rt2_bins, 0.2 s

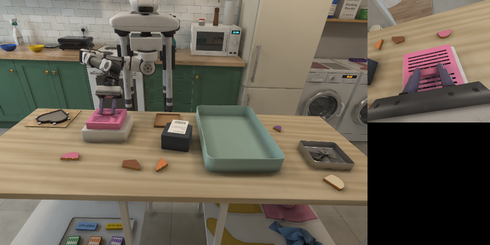R 745 -197 111, 70 -12 -71, -16 -99 1, 43. Base. Camera 1665 -6 567, -85 16 -50, 16 99 3

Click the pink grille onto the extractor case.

0 128 128 127 127 128 128 178 128 128 128
